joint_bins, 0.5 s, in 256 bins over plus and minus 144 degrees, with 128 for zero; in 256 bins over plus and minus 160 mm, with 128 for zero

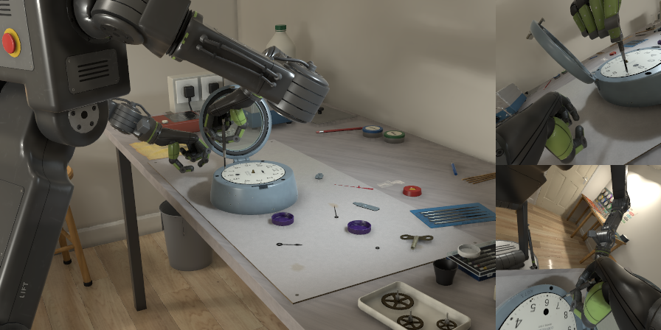R joints 50 37 -62 92 100 -75 -72, 403 -86 129, -3 11 -99, -40 91 11, 0, tips 18 35 107, 19 53 108, 7 45 63, -10 43 56, -22 41 51. L joints 49 40 -97 98 -13 -25 93, 449 45 25, 16 -34 -93, -83 47 -31, 3, tips 17 -34 107, 18 -60 107, 6 -43 74, -10 -40 66, -21 -39 59. Torso joints 472. Base. Camera -638 -989 554, 74 59 -33, 61 -79 -4

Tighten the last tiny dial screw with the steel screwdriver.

137 114 119 110 130 103 95 0 128 128 128 128 128 128 128 128 128 128 128 128 128 128 128 128 128 128 128 128 128 128 8 128 128 128 128 128 128 128 128 128 128 128 128 128 128 128 128 128 128 128
